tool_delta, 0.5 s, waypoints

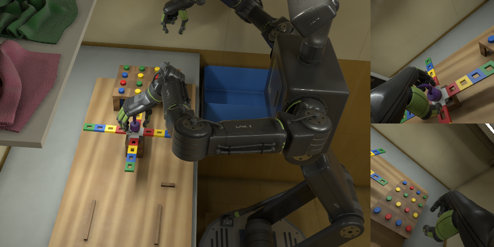R 10 883 1458, 0 100 0, -100 0 3, 21, tips 15 21 125, 15 72 125, 6 43 74, -10 40 66, -21 39 59. L -99 1019 1105, -1 100 0, 100 1 2, 42, tips 15 -18 124, 22 -75 125, 4 -75 125, -12 -76 121, -28 -78 109. Base. Camera 1161, 4 67 74, 100 -6 0

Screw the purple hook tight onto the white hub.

R500500500t500500499i500500500m500500501r500500500l500500500 L500497501500499387501t500500500i500500500m500499500r500500500l500500500 B500500500
